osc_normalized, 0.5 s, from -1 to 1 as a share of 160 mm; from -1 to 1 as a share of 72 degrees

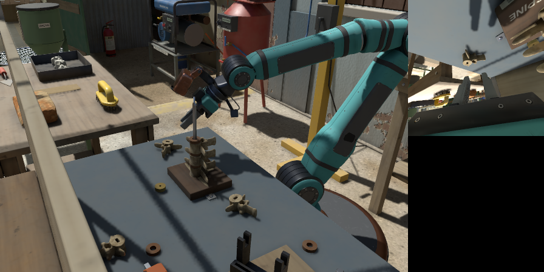R 443 -116 110, 66 -26 -70, 37 93 1, 27. Camera 794 828 579, -36 -81 -46, -91 40 0

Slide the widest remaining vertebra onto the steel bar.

[0.019, -0.060, -0.091, 0.007, 0.016, 0.003, 0.50]
